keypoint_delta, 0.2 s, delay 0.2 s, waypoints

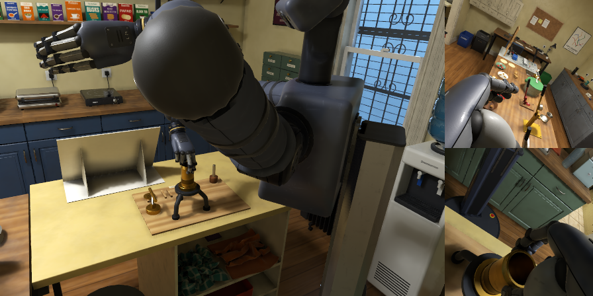R -109 566 1117, 0 100 0, 46 0 -89, 42, tips 15 19 124, 24 75 125, 6 75 125, -10 40 58, -21 41 53. L -270 79 622, -76 37 53, 60 9 79, 96, tips 15 12 123, 21 -106 124, 4 -106 125, -13 -107 122, -28 -104 102. Base. Camera 760, 2 39 92, 100 -4 0

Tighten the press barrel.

R500500499547501490454501512t502529493i498487498m500487497r500501499l500500499 L500500500 B500500500
